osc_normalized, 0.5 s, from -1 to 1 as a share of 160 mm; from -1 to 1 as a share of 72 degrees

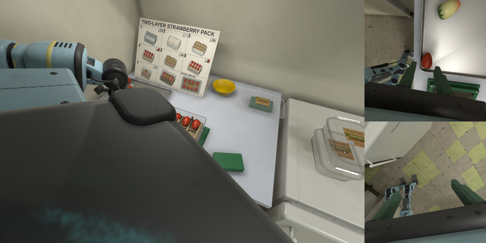R 331 -373 200, 0 0 -100, 0 -100 0, 110. L 184 490 63, -11 -3 -99, 94 32 -12, 39. Base. Head 53 50. Camera 125 62 526, 39 52 -76, 80 -60 0

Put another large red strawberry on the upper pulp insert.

[0.000, 0.000, 0.000, 0.000, 0.000, 0.000, -1.00, 0.001, 0.006, -0.238, 0.000, 0.001, 0.114, 0.40, 0.000, 0.000, 0.000, 0.000, 0.000]
